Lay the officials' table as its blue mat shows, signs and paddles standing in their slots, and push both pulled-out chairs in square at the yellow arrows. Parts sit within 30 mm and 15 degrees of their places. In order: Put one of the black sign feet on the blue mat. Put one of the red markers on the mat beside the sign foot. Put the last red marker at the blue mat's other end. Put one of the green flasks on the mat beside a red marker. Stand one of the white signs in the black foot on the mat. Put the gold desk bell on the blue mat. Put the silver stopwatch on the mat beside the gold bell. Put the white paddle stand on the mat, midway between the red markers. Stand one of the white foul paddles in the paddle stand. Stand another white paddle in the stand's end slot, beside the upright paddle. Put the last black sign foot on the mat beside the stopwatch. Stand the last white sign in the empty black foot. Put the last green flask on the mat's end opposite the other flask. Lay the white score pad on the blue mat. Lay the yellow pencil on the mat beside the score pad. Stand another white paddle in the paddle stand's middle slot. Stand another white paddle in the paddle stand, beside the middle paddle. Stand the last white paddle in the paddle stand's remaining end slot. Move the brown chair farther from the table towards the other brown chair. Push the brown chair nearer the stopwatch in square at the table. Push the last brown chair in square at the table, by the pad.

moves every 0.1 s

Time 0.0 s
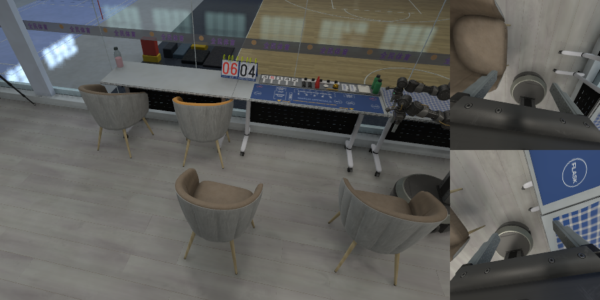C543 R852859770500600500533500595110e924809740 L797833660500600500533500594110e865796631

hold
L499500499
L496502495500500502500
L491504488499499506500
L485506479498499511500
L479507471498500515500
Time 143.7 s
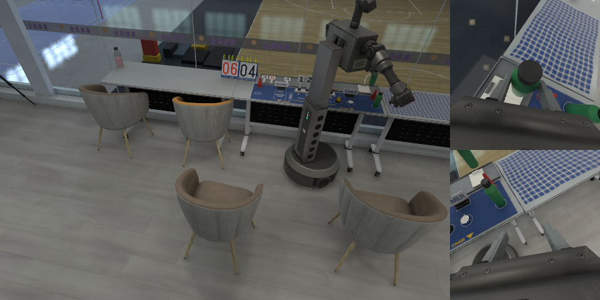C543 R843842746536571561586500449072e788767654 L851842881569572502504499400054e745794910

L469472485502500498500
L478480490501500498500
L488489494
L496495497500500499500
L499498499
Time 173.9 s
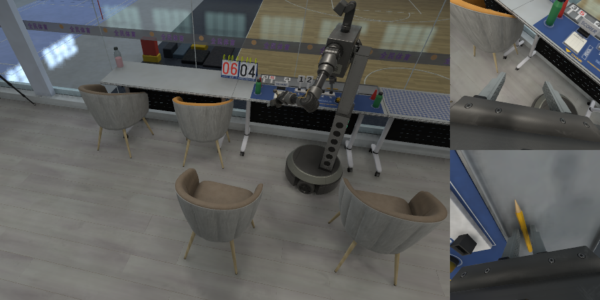C543 R764891897521598496521500598022e789775887 L589842747475571566594500535077e631772647

hold
hold
R500500500
hold
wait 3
R500493500
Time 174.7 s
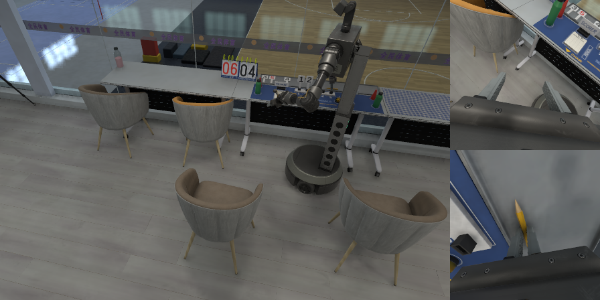C543 R764891897521598496521500598010e789775887 L589841747475571566594500535077e631772647

R500480500500501500500
R497469491500504501500
R492463476499510501500
R487464462499516501500
R484468455499520501500
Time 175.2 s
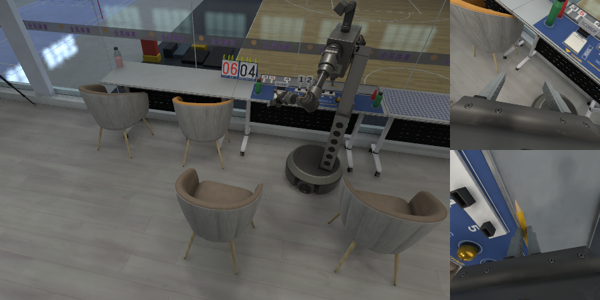C543 R762879891519598494529500596010e794766890 L589841747475571566594500535077e631772647

R483476454499521500500
R483485454499521500500
R482493456499521500500
R482498457499520501500
R482500458500520500500
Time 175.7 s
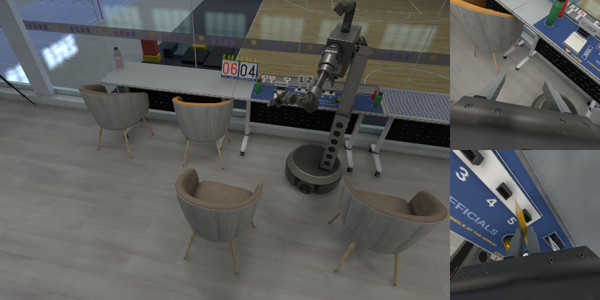C543 R753870868515598487563501578010e796770884 L589842747475571566594500535077e631772647

R482500459500521500500
R481500461500521500500
R481500463499521500500
R482500465499520500500
R482501466499520500500
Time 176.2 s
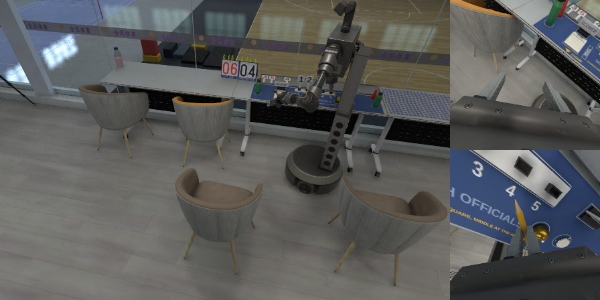C543 R744870849509598482586501551010e795781874 L589842747475571566594500535077e631772647

R482504467500520500500
R482510468500520500500
R482517470500521499500
R483524472500521499500
R484526476500518500500
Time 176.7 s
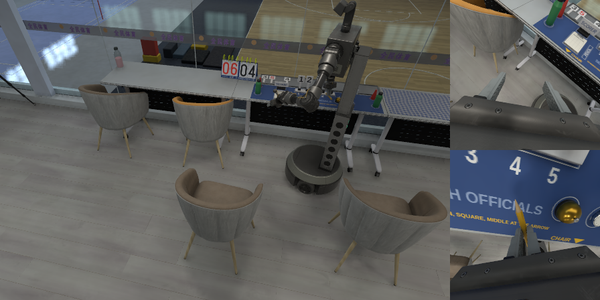C543 R735876834504598479598500519010e793791859 L589842747475571566594500535077e631772647

R488522481500514500500
R492515488500510500500
R496508494
R499503498500502500500
hold
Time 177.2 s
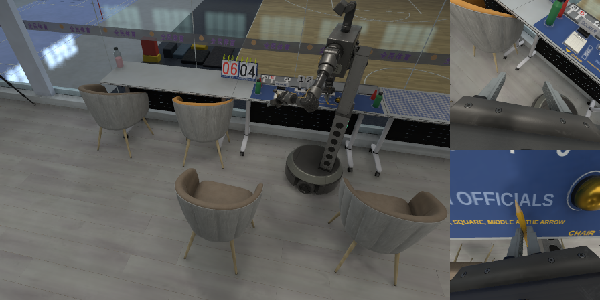C543 R731883828501598479600500504010e793794849 L589841747475571566594500535077e631772647

hold
hold
B504500504
B515500515
B529501533
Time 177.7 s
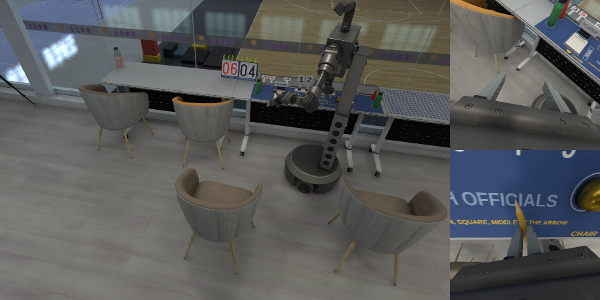C543 R728883830501598479600501506010e790794851 L587841746473570566593501537077e630772647

R496500502 L497502501 B543502551
B554503562
B558504564
L498501499 B558504565
B552503557
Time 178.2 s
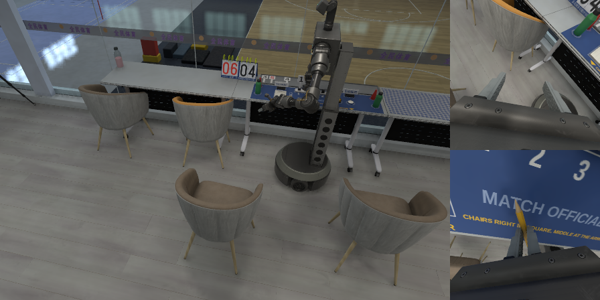C543 R686883841506598479596500527010e746795874 L567842729461571558583500556077e632772641

B542503545
B529502532
B514501513
R504500500 L503498501 B508501493
B513501478
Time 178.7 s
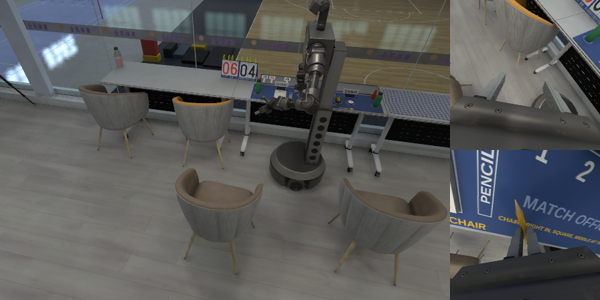C543 R672883843507598480594500533010e724795882 L560841724457571556579500561077e631772640

L501499502 B525500463
R496500501500500500500 B535499450
L492503503 B544498439
R497501501 B551498431
L499500502 B554497426
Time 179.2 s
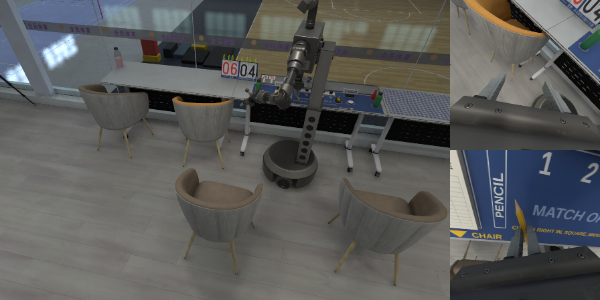C543 R665883848503598479599500516010e724794877 L533842750467571563589500546077e588772656

B556497422
B556496422
B554497425
B550497431
B544498440
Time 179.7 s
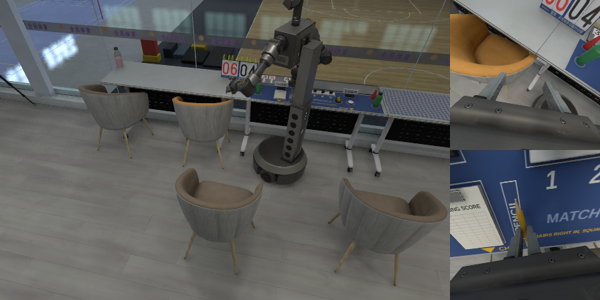C543 R656883859497598479599500487010e721794870 L502842804487571569598500519077e531772694

B536498450
B526499464
L503498497 B516499479
R501499499
L501499496
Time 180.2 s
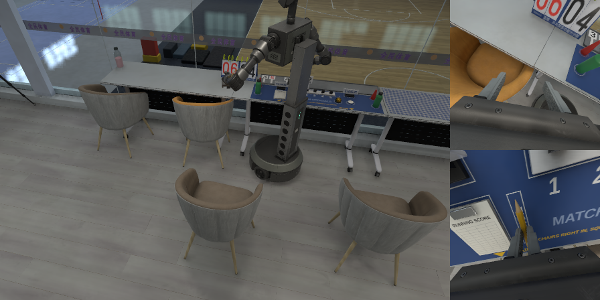C543 R654883863495598479597500478010e720794867 L496842822493571570600500509077e511772714

hold
hold
hold
hold
hold
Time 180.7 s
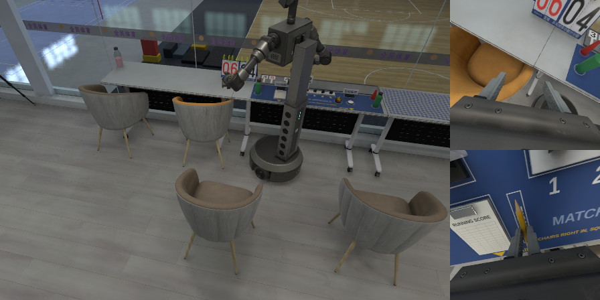C543 R654883863495598479598500478010e720794867 L496842821493571570600500510077e511772713

hold
R498504499
R495509500
R495514500
R498515500
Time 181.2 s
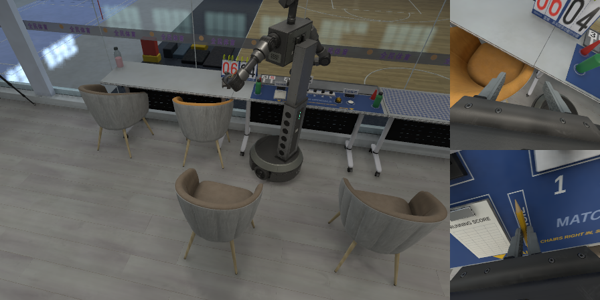C543 R653886863495598479598500478010e718796867 L496842821493571570600500510077e511772713

R500513500
R500510500501500500524
R500507500
R500504500
hold
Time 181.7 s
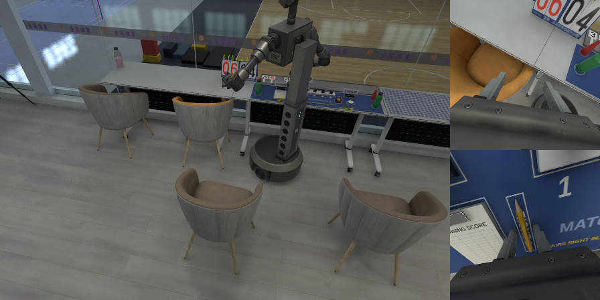C543 R653891863495598480598500478034e717796866 L496842821493571570600500510077e511772713

hold
hold
R500500500
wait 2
R496489503501500501500
R490477506503499502510
R478468514508499505500
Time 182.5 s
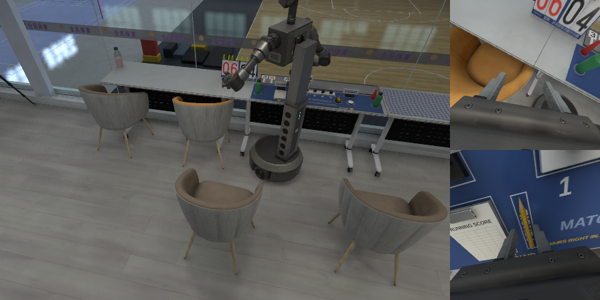C543 R651887864494598482598502479034e718796866 L496842821493571570600500510077e511772713

R467468522512499508500
R458472529514499509500
R453478533515500510500
R451484536514502510500e488510503
R452487539514503509500e482513508
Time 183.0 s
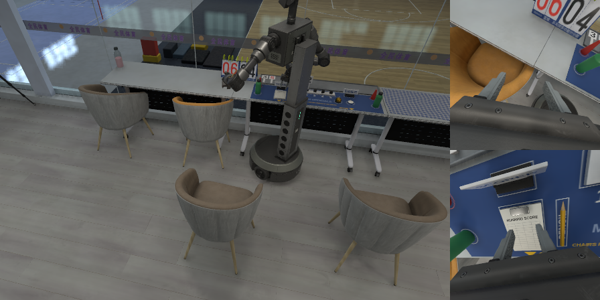C543 R632875877480598503596520481044e715798865 L496842821493571570600500510077e511772713

R454489542512504507500e475517512
R457491543510506505500e470518514
R459492545508507503500
R462493546506507501500
R466494549505506500500
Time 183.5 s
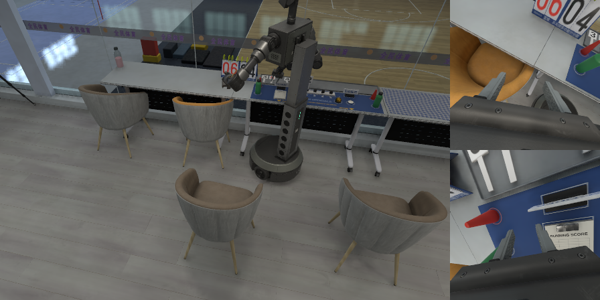C543 R613870896474595520593530477044e700807871 L496842821493571570600500510077e511772713

R470497551503506500500
R474499553502505498500
R478502554500503497500
R483503556498501496500
R487506555496499495500
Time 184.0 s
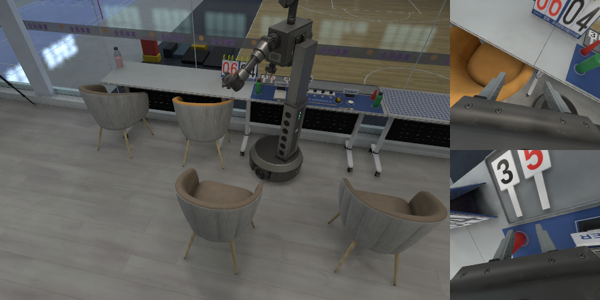C543 R599870924479595524592527471044e675815870 L496842821493571570600500510077e511772713

R491507553492497493500
R494508548489495490500
R497506538486494489500
R499504529486494489500
R500503518487495491500
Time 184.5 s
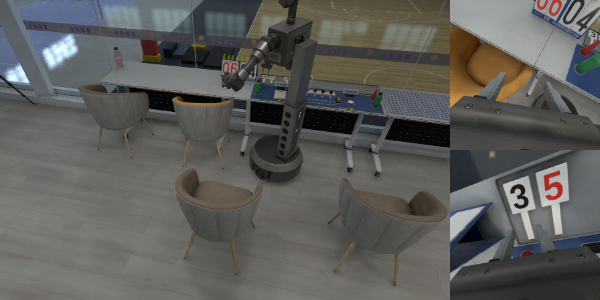C543 R596874944491599507596511475044e645815883 L496842821493571570600500510077e511772713

R501501511491497494500
R502500506495498496500
R501499503498499498500
R500500501499500499500
hold
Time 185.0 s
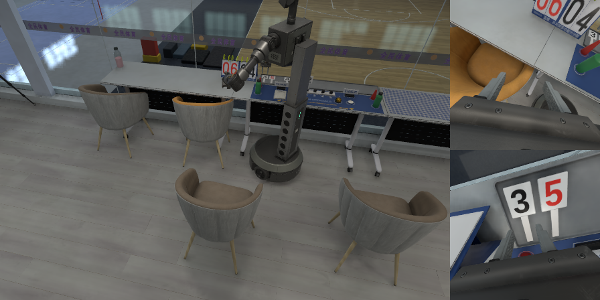C543 R596874949499600495598500478044e639812890 L496842821493571570600500510077e511772713

hold
hold
R500508498497500501500
R500517497493500502500
R499529496491500502500
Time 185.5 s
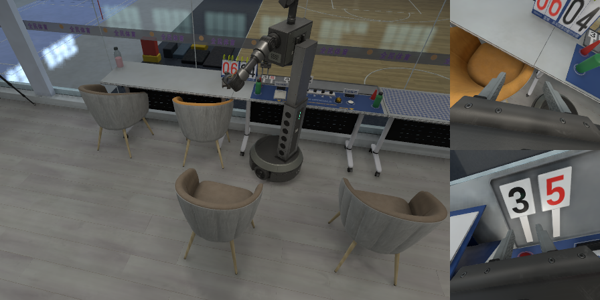C543 R596879948497599489598500478044e639811892 L496842821493571570600500510077e511772713

R499535497491500502500
R500534498493500501500e501492524
R500525499497500501500e502494519
R500513500
hold
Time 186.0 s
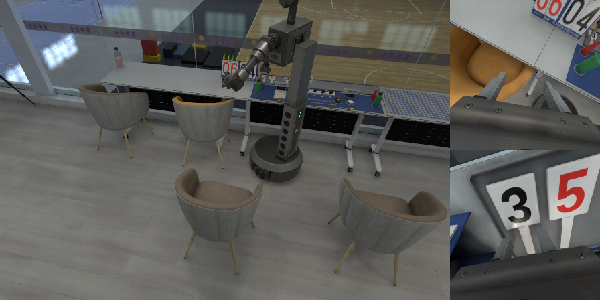C543 R596891947496598481598500478044e638808901 L496842821493571570600500510077e511772713

R500500500
hold
R500500500500500500464
hold
hold
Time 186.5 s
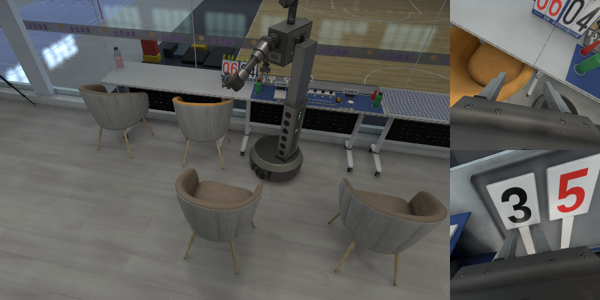C543 R596891947496598481598500478033e638808901 L496842821493571570600500510077e511772713

hold
hold
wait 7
R501498501502500500500
R501493502505500499500
R501487502509500498500
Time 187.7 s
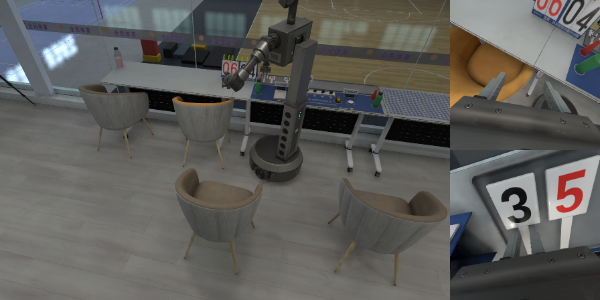C543 R596890947496599484598500478019e640809899 L496842821493571570600500510077e511772713

R501482503514500497500
R502478498516500496500
R504474489516500496500
R506471478515500497500
R508470469514500497500
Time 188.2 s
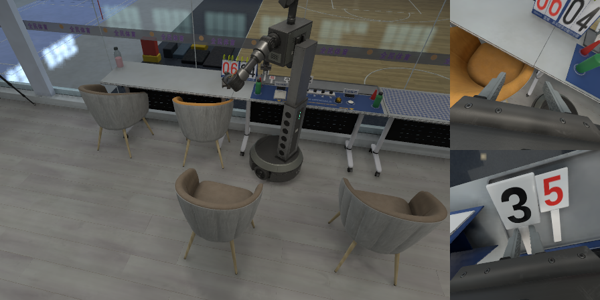C543 R597880946502600506598500478019e651814888 L496842821493571570600500510077e511772713

R508473467511500498500
R507479473508500498500
R505486482504500499500
R503493492502500499500
hold
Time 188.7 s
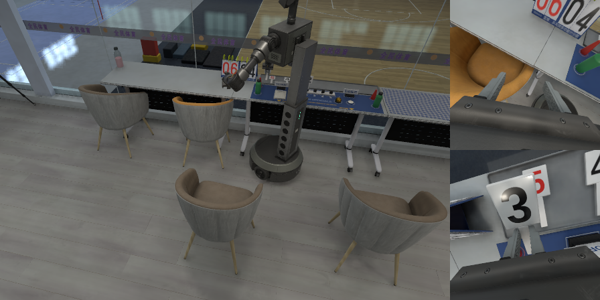C543 R600869933505598521598500478019e663816882 L496842821493571570600500510077e511772713

hold
R500500500
hold
hold
B500500496
B500500486
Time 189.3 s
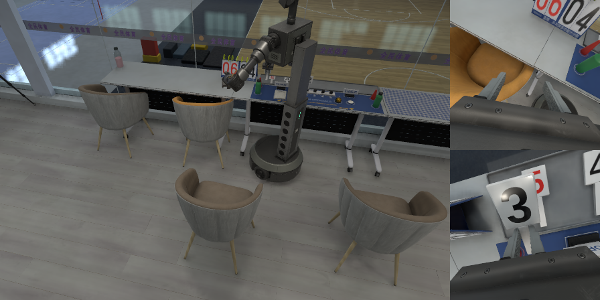C543 R601869933505598521597500477019e664815882 L496842822493571570600500509077e511772713

R500500500 B501500472
R501500500 B501500457
L500500502 B500500445
R502501501 L501500502 B500500435
B500500429
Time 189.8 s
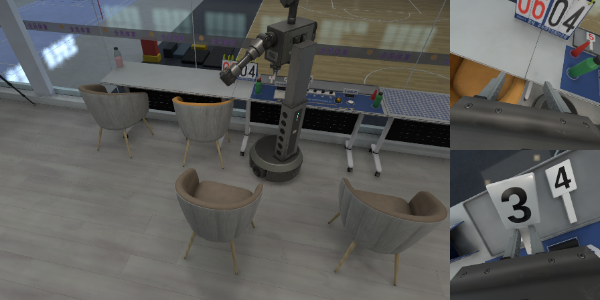C543 R621869936508598520593500462019e676815875 L500842843504571571600500493077e497772734

L501499501 B500500425
B500500425
B500500428
B499500434
L500500499 B499500444
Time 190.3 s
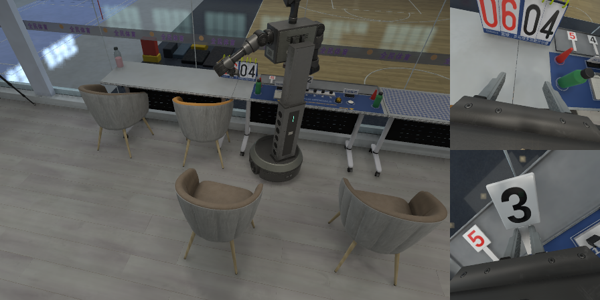C543 R656869933513598517580500440019e692815860 L514842875523571567595500468077e483772770

B499500455
B499500469
R499499500 L499500499 B499500485
R498499500 L498500498
hold
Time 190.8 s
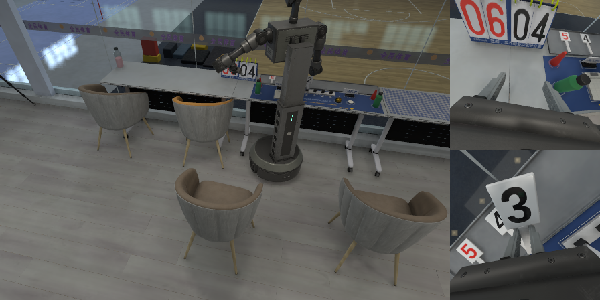C543 R668869929515598516573500432019e697815853 L522842885529571564591500459077e480772784

hold
hold
hold
R509496502504498500500
R518492504508497500500
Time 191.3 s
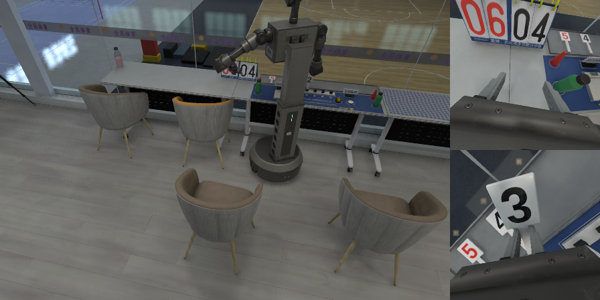C543 R669868929515597519574502433019e698815853 L521842885529571564591500459077e480772784

R530486505513495500500
R539483505517493501500
R547480502518492501500
R551479498517492501500
R551480488513493500500e577457483
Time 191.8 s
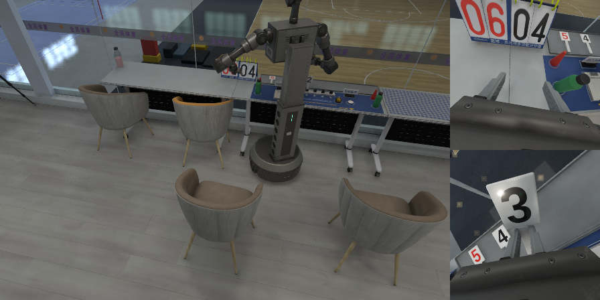C543 R687860931511590543580517443019e728806846 L522841885529571565591500459077e480772784

R549484478508493498500e568454480
R545488467504494497500e555455476
R541491460502496495500e545457474
R538494455501497494500e536460469
R535496454502497494500
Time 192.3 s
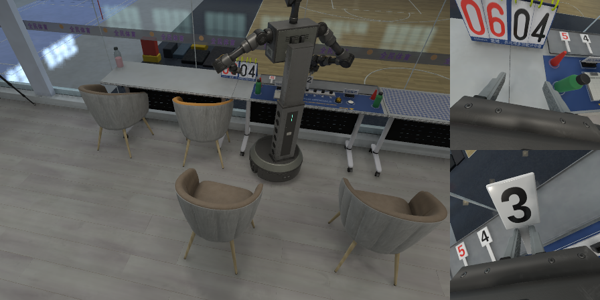C543 R708855914511585551586517452019e755784834 L521842885529571565591500459077e480772784

R532498452504497493500
R529500450505496492500
R523504446506494491500
R514508446507492490500
R502515446508490489500
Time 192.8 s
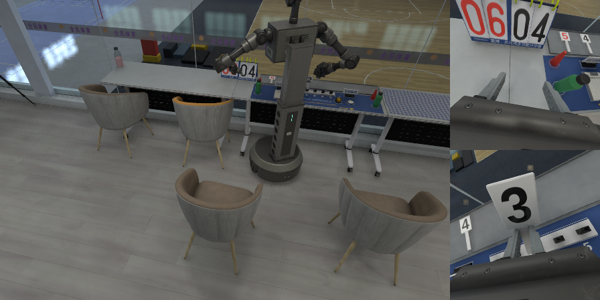C543 R721855890516579559592510462019e754775808 L521842885529571565591500459077e480772784

R491519450508488489500
R485518460507489491500
R484514472505491494500
R489509485503495497500
R495505494501497499500
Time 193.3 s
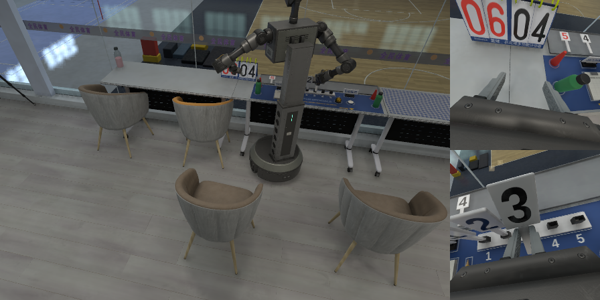C543 R715863872516571569598500478019e742777791 L521842884529571565591500459077e480772784

hold
hold
hold
hold
R500500502504500499500
R501499505509500498500
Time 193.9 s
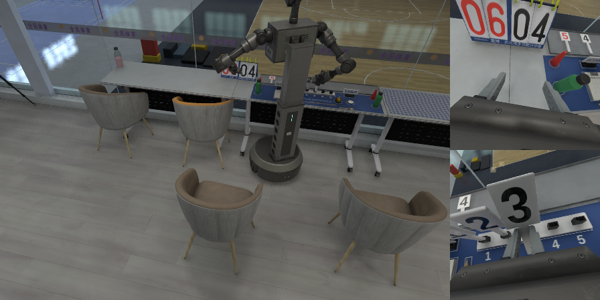C543 R715863872515570570598500479019e742777791 L521842885529571565591500459077e480772784

R502498507515500497500
R502497509519501496500
R502497509521501495500
R502497509521500495500
R502497509521500495500
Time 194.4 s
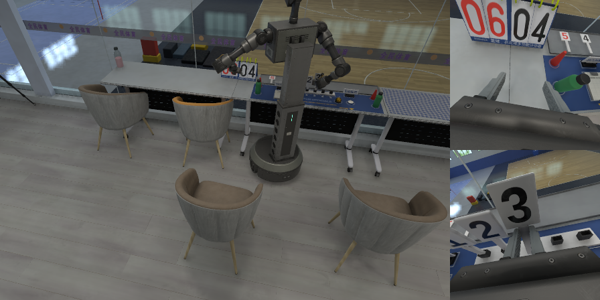C543 R716862876520544587598500478019e731784788 L521842884529571565591500459077e480772784

R503498509520500496500
R502502507517500497500
R501505505512500497500
R500505503507501498500
hold
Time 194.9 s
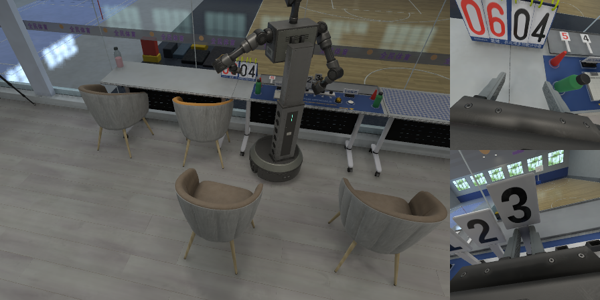C543 R717863880522519596598500478019e720793790 L521842885529571565591500459077e480772784

R501501501501500500500
hold
R500500500
hold
hold
R500501500
